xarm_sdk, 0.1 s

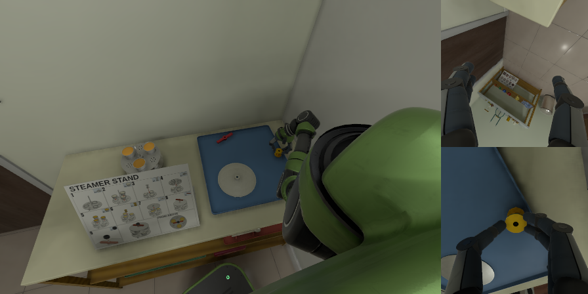R 442 -640 50, 0 0 -100, -73 -68 0, 28, tips 0 -23 145, 12 22 147, -12 23 146. L 531 582 150, 50 31 -81, -87 19 -46, 126, tips 0 75 145, 12 -74 147, -12 -74 147. Base. Head -33 51. Camera 97 -42 849, 52 -34 -78, -54 -84 0
right.set_servo_cartesian([442.4, -639.9, 50.0, 179.8, -0.2, -47.1])
right.set_gripper_position(189)
right.move_thumb(0.0, -22.6, 145.0)
right.move_index(11.5, 22.2, 146.5)
right.move_middle(-11.5, 23.0, 146.4)
left.set_servo_cartesian([530.7, 582.1, 149.6, -150.6, 21.1, -90.9])
left.set_gripper_position(850)
left.move_thumb(0.0, 75.2, 145.4)
left.move_index(11.5, -74.1, 146.5)
left.move_middle(-11.5, -74.1, 146.5)
base.move(0.0, 0.0, 0.0)
head.move(-33.0, 51.4)

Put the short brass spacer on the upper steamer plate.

right.set_servo_cartesian([449.0, -627.3, 75.3, 179.8, -0.2, -47.1])
right.set_gripper_position(89)
right.move_thumb(0.0, -14.8, 142.8)
right.move_index(11.5, 16.4, 144.6)
right.move_middle(-11.5, 15.8, 144.3)
left.set_servo_cartesian([530.6, 582.0, 149.8, -150.6, 21.1, -90.9])
base.move(-0.1, -0.1, 0.0)
head.move(-33.2, 51.4)
